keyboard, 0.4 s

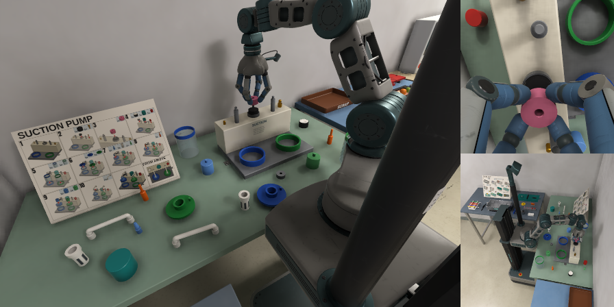R 62 329 809, 0 100 0, -47 0 -89, 34, tips 0 -23 157, 26 0 157, 0 30 157, -27 0 157. Base. Camera 534, -5 59 81, 100 9 0

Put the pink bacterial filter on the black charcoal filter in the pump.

> f20 w2 x14
